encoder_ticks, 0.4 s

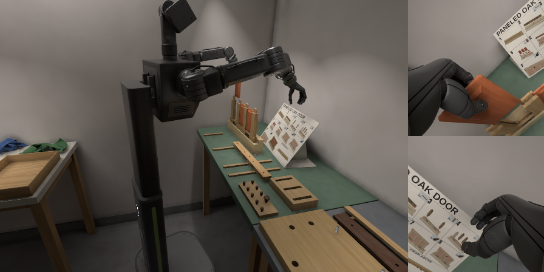R joints 107 17 -119 62 79 -63 75, 704 -139 352, 1 0 -100, 92 -40 1, 30, tips 12 18 105, 18 60 105, 4 61 105, -10 61 102, -23 63 92. L joints 103 45 -96 58 100 -63 -8, 677 328 415, -3 2 -100, -94 35 4, 8, tips 13 -26 104, 18 -47 106, 4 -47 106, -11 -45 102, -23 -43 92. Torso joints 925. Base. Camera -272 -905 640, 44 81 -39, 88 -48 0
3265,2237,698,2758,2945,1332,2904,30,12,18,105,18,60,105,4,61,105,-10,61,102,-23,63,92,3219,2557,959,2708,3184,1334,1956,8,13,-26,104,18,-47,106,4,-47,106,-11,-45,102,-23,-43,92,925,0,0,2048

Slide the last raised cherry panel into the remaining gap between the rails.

3266,2238,698,2758,2945,1332,2905,31,12,17,105,18,60,105,4,61,105,-10,61,102,-23,63,92,3204,2562,930,2724,3182,1372,1966,0,12,-44,98,17,-36,102,4,-45,104,-11,-43,101,-22,-42,91,925,0,0,2048
